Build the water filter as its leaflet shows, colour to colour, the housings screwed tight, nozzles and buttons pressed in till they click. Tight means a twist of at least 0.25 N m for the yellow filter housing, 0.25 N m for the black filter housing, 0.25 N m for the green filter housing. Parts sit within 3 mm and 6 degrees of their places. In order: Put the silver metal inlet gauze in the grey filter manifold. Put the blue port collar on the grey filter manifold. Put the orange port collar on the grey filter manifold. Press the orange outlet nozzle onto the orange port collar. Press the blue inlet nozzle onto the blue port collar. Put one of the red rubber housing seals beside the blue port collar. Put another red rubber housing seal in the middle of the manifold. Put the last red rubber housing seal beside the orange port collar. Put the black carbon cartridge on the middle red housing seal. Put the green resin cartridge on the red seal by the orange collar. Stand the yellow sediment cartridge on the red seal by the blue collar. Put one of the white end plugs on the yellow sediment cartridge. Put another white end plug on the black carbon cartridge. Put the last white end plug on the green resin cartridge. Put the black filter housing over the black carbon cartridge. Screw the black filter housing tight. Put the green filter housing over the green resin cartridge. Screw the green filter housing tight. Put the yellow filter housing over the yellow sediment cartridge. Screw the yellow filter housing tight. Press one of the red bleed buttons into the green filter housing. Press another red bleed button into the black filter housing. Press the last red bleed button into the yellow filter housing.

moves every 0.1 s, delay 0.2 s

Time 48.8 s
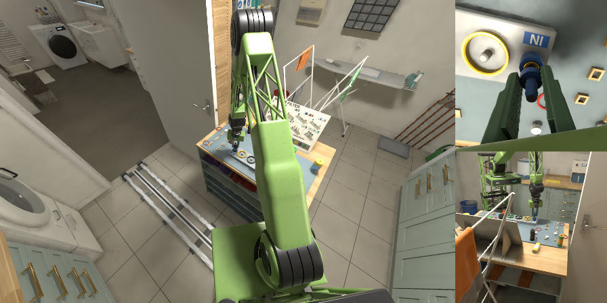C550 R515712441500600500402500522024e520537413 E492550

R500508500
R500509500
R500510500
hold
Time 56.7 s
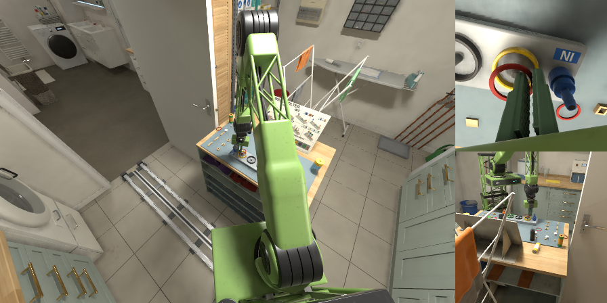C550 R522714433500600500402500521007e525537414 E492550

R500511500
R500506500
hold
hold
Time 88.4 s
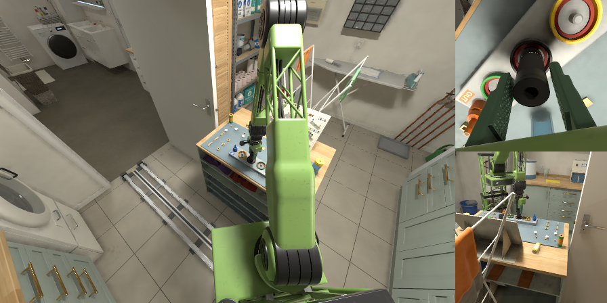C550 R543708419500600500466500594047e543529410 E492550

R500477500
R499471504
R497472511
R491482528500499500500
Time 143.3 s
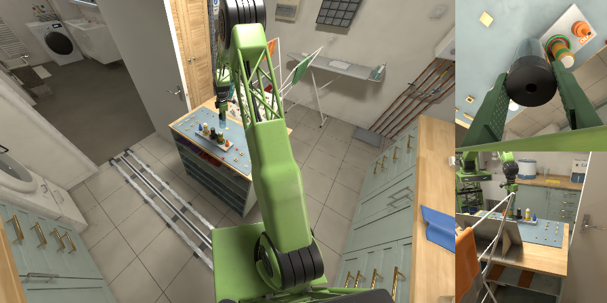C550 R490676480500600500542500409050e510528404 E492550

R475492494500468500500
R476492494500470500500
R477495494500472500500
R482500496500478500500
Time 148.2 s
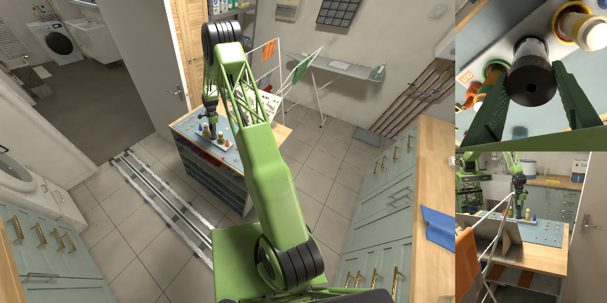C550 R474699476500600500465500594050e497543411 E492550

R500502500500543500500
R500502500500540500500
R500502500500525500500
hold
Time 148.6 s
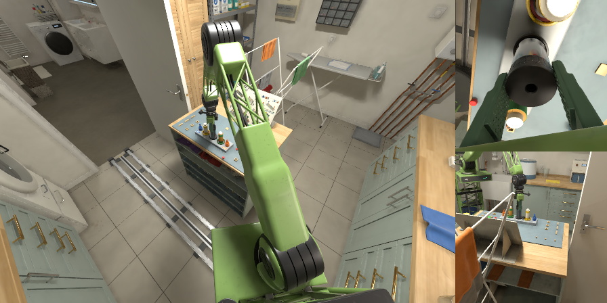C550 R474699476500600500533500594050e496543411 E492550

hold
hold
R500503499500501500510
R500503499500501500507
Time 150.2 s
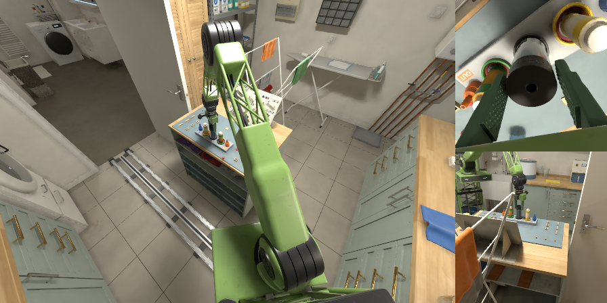C550 R474699476500600500435500576057e497543411 E492550

R501501500500458500500
R500500500500458500500
R500500500500458500500
R500500500500458500500
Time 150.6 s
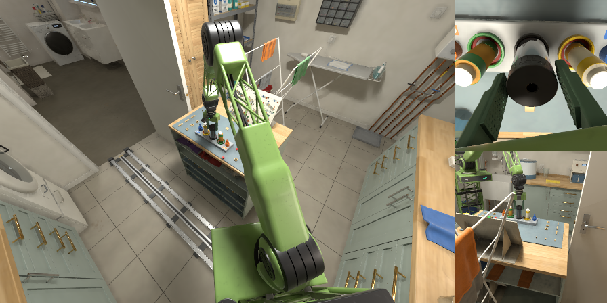C550 R474699476500600500401500517057e497543411 E492550

R500500500500458500500
R500500501500458500500
R500500501500458500500
R500500500500458500500
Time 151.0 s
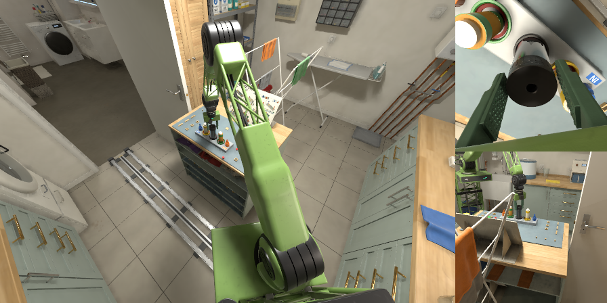C550 R474699476500600500407500462057e497543411 E492550

R500500500500458500500
R500500500500458500500
R500500500500458500500
R500500500500458500500
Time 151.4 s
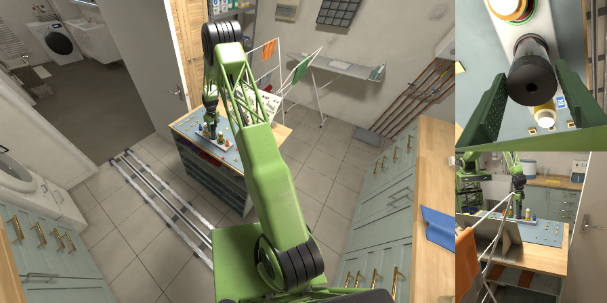C550 R474699476500600500447500415057e497543411 E492550

R500500500500459500500
R500500500500459500500
R500500500500458500500
R500500500500458500500
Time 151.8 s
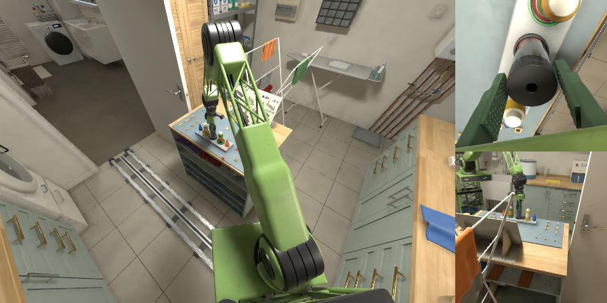C550 R474699476500600500507500400057e497543411 E492550

R500500500500458500500
R500500500500458500500
R500500500500458500500
R500500500500458500500
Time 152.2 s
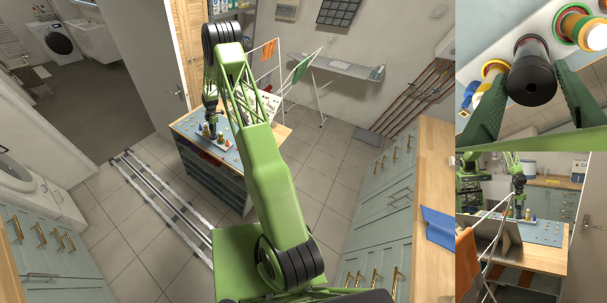C550 R474699476500600500564500423057e497543411 E492550

R500501500500468500500
R500500500500484500500
R500500500
hold
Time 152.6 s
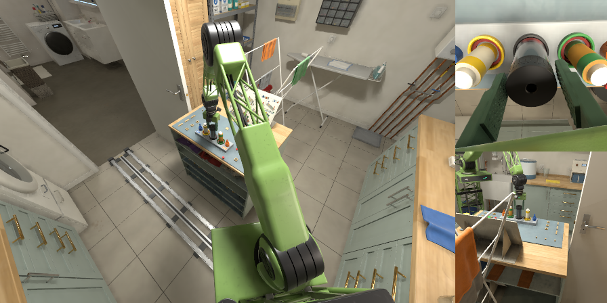C550 R474699476500600500591499459057e496543411 E492550

hold
hold
R500500500500500500460
R500500500500500500460
R500500500500500500460
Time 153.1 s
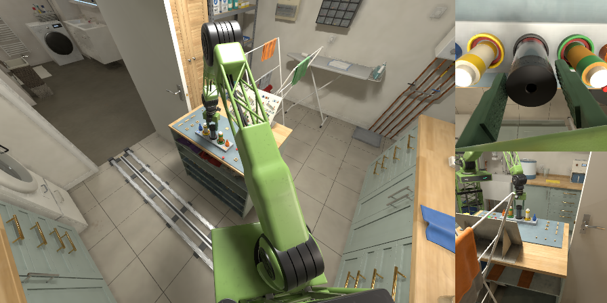C550 R474699476500600500592499460051e496543411 E492550

R500500500500500500490
R500500500500503500490
R500501500500518500490
R500501500500533500500
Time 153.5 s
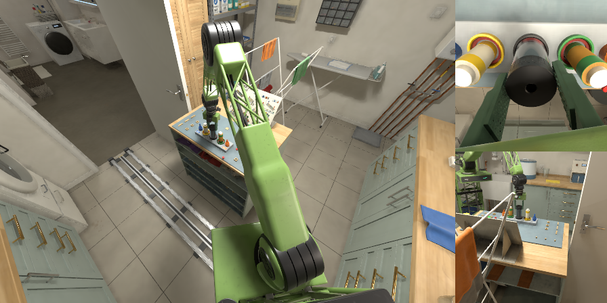C550 R474699476500600500591500458050e496543411 E492550

R500502500500541500500
R500502500501542500500
R500502500501542500500
R500502500500542500500
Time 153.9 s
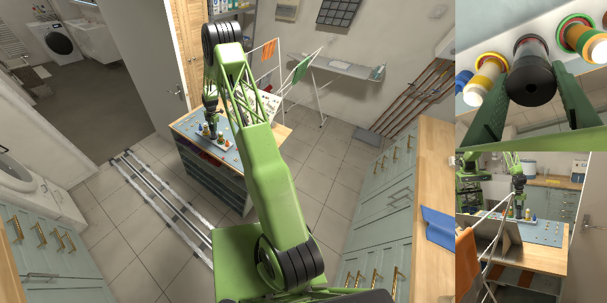C550 R474699476500600500555500417050e497543411 E492550

R500502500500542500500
R500502500501542500500
R500502500500542500500
R500502500500542500500
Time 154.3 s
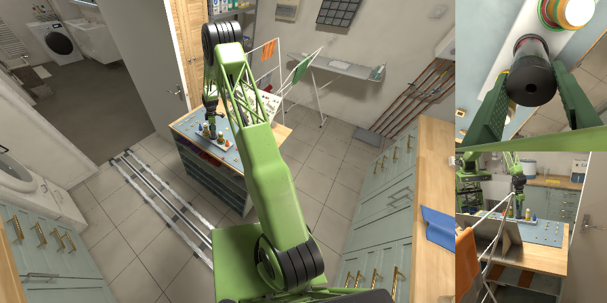C550 R474699476500600500488500401050e497543411 E492550

R500502500500542500500
R500502500500542500500
R500502500500542499500
R500502500500542499500
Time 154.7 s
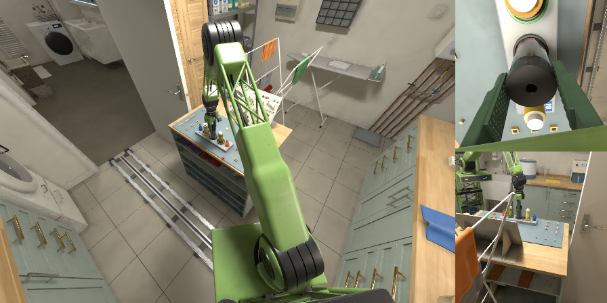C550 R474699476500600500438500421050e497543411 E492550

R500502500500542500500
R500502500500542500500
R500502500500542499500
R500502500500542500500
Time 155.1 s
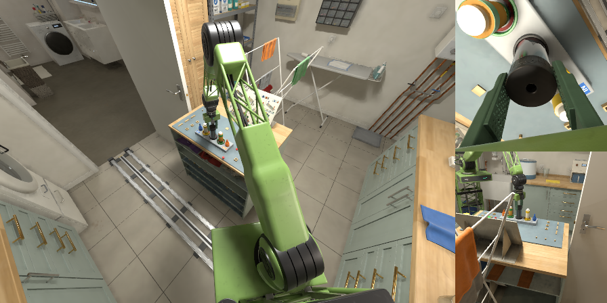C550 R474699476500600500404500473050e497543411 E492550

R500502500500542500500
R501502500500542500500
R500502500500542500500
R500503500500542500500
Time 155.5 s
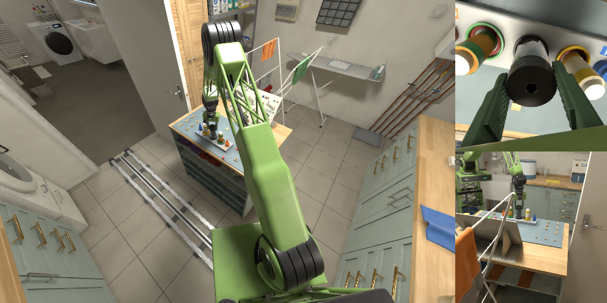C550 R474699476500600500406499535050e497543411 E492550

R500503500500542500500
R501503500499542500500
R501503500499543500500
R500503500500543500500
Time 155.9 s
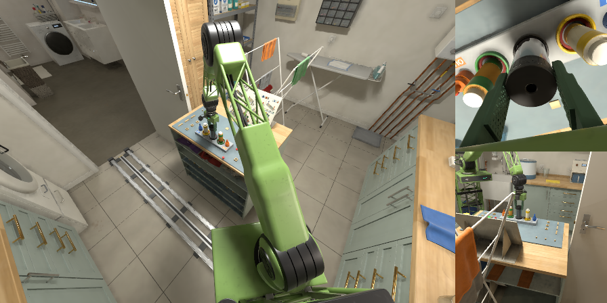C550 R474699476500600500444500583050e497543411 E492550

R500503500500542500500
R500503500499542500500
R501503500500542500500
R501503500500539500500
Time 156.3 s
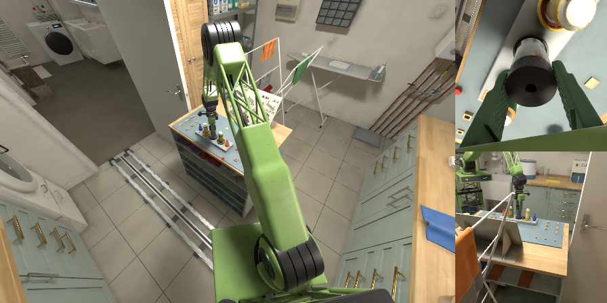C550 R474699476500600500512500599050e496543411 E492550

R500503499500525500500
hold
hold
hold
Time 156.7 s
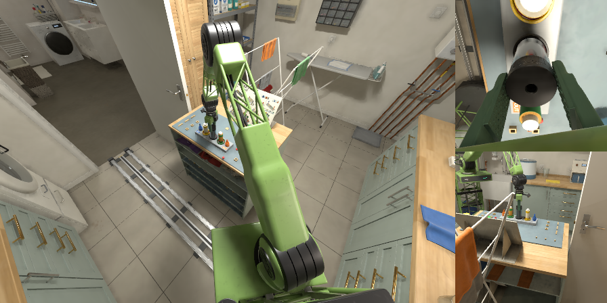C550 R474700476500600500541500591050e496543411 E492550

R501503500500500500510
R501503500500500500507
hold
R500501500500499500500
R500498499500490500500
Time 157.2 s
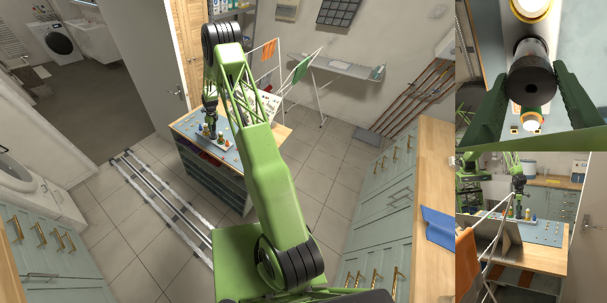C550 R474700476500600500541500591058e496544411 E492550

R500497500500474500500
R500497500500462500500
R500499500500458500500
R500500500500458500500
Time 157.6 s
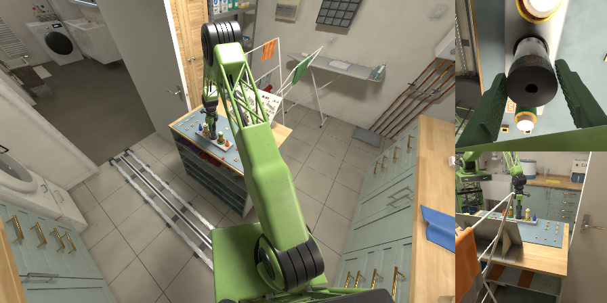C550 R474699476500600500517500599058e496543411 E492550

R500500500499458500500
R500500500499458500500
R500501500500458500500
R500501500500458500500
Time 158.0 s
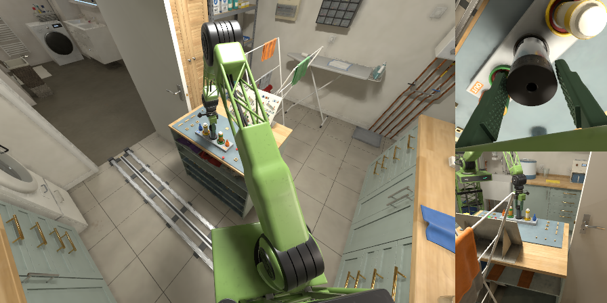C550 R474699476500600500455500589058e497543411 E492550

R500500500500458500500
R500500501500458500500
R500500500500458500500
R500500500500458500500
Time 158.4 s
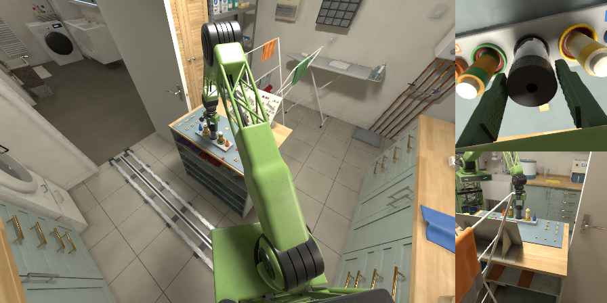C550 R474700476500600500411500546058e496543411 E492550

R500500500500459500500
R500500500500459500500
R500500500500458500500
R500500500500458500500
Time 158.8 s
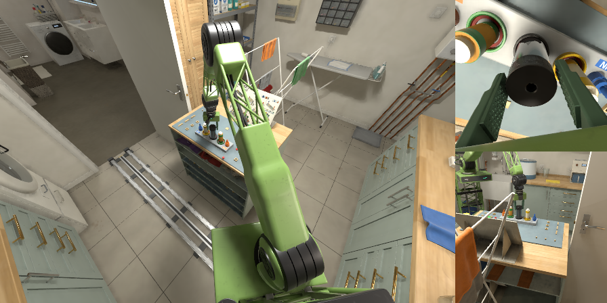C550 R474699476500600500402500478058e496543411 E492550

R500500500500458500500
R500500500500458500500
R500500500500458500500
R500500500500458500500
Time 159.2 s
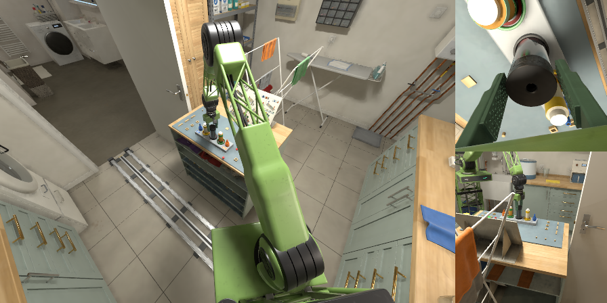C550 R474699476500600500429500430058e497543411 E492550

R500500500500458500500
R500500500500458500500
R500500500500458500500
R500500500500458500500
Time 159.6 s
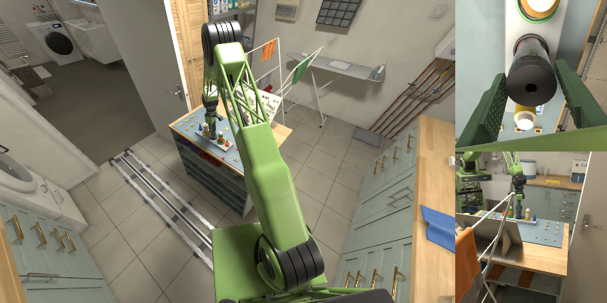C550 R474699476500600500484500401058e497543411 E492550

R500500500500458500500
R500500500500459500500
R500500500500459500500
R500500500500458500500
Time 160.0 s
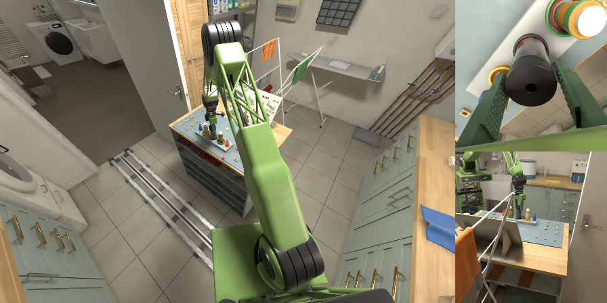C550 R474699476500600500551500414058e497543411 E492550

R500500500500458500500
R500500500500467500500
R500500500500484500500
hold
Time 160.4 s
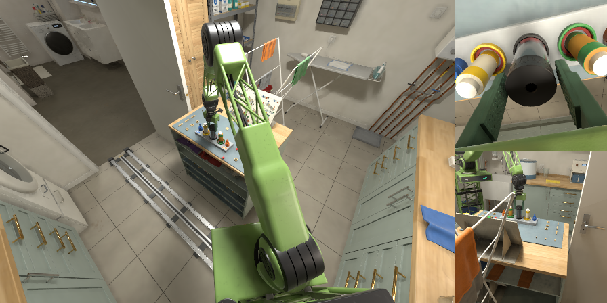C550 R474699476500600500588500452058e497543411 E492550

hold
R500500500500500500460
R500500500500500500460
R500500500500500500460
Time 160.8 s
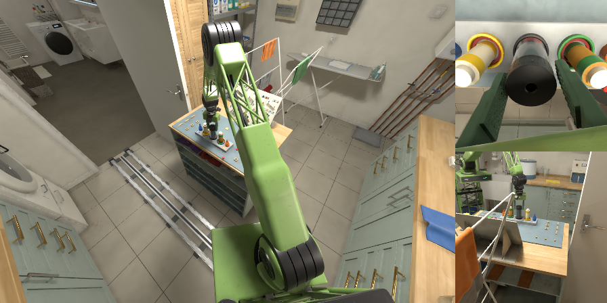C550 R474699476500600500591500460058e497543411 E492550

R500500500500500500490
R500500500500503500490
R500501500500518500490
R500501500500533500500
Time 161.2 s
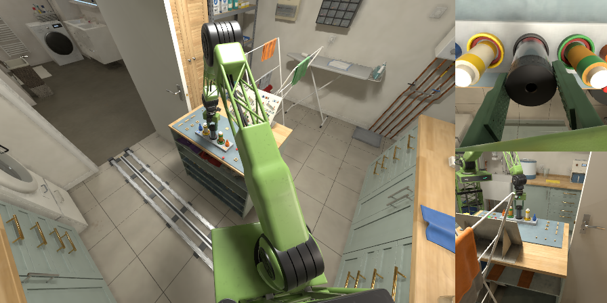C550 R474699476500600500591500458050e497543411 E492550

R500502500500541500500
R500502500500542500500
R500502500500542500500
R500502500500542500500
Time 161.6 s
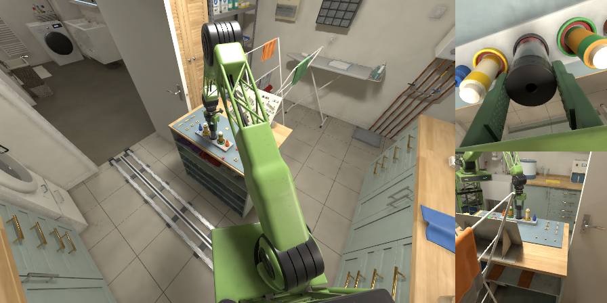C550 R474699476500600500562500421050e497543411 E492550

R500502500500542500500
R500502500500542500500
R500502500500542500500
R500502500500542500500
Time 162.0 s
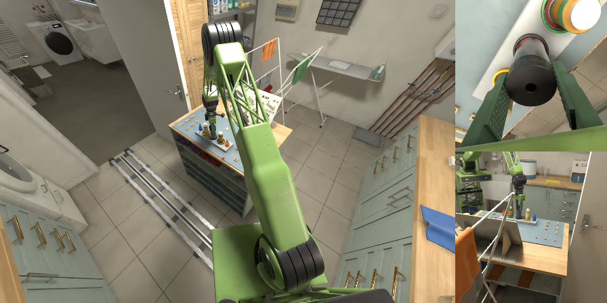C550 R474700476500600500496500400050e497543411 E492550

R500502500500542500500
R500502500500542500500
R500502500500542500500
R500502500500543500500
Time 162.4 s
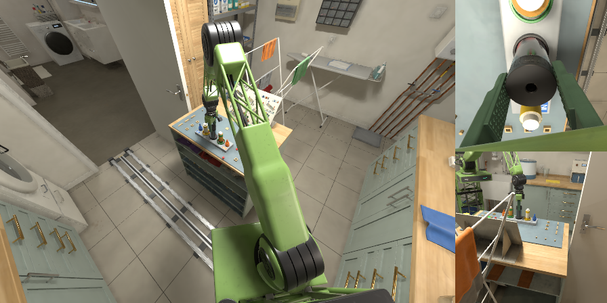C550 R474700476500600500445500417050e497543411 E492550

R500502500500543500500
R500502500500542500500
R500502500500542500500
R500502500500542500500
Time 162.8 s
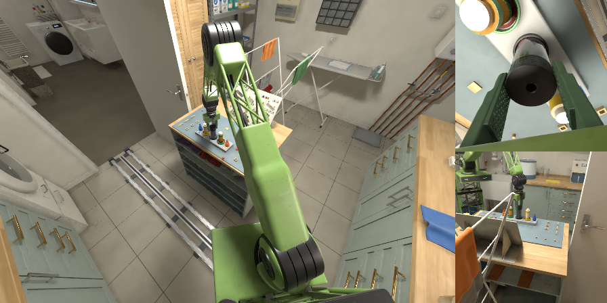C550 R474700476500600500406500466050e497543411 E492550

R500502500500542500500
R500502500500542500500
R500503500500542500500
R500503500500542500500
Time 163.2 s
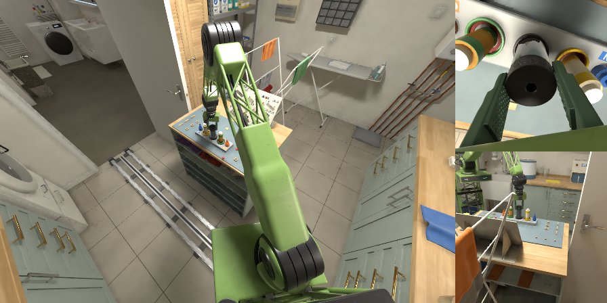C550 R474700476500600500406500535050e496543411 E492550

R500503500500542500500
R500503500500542500500
R500503500500542500500
R500503500500542500500
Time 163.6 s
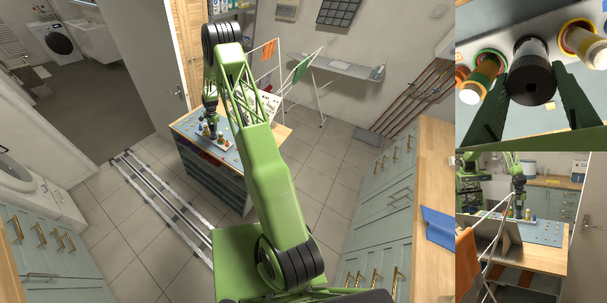C550 R474700476500600500438500579050e496543411 E492550

R500503500500542500500
R500503500500542500500
R500503500500542500500
R500503500500540500500
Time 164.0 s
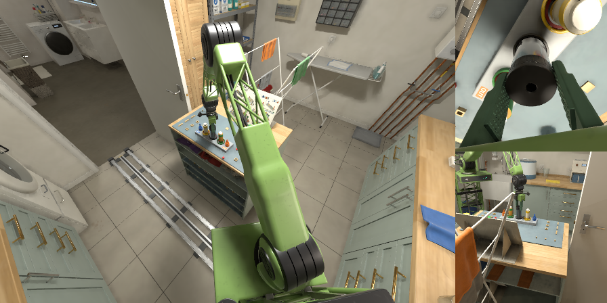C550 R474700476500600500496500600050e496544411 E492550

R500503500500525500500
R500503500500509500500
hold
hold
